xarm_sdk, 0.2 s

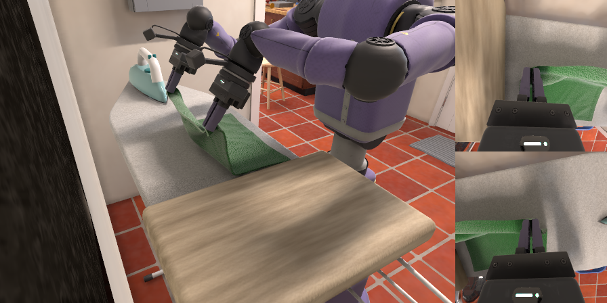R 427 -248 1011, 50 -1 -87, -3 -100 0, 4. L 428 -8 1010, 55 -2 -84, -3 -100 0, 4. Camera 649 479 1273, -40 -75 -52, -88 47 0
right.set_servo_cartesian([426.6, -248.1, 1010.6, -179.9, -30.0, -1.5])
right.set_gripper_position(47)
left.set_servo_cartesian([428.0, -8.3, 1010.1, 179.8, -33.1, -1.6])
left.set_gripper_position(53)

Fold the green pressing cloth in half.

right.set_servo_cartesian([377.7, -246.6, 1008.6, -180.0, -26.9, -1.5])
right.set_gripper_position(0)
left.set_servo_cartesian([380.4, -4.8, 1008.9, 180.3, -30.9, -1.6])
left.set_gripper_position(0)
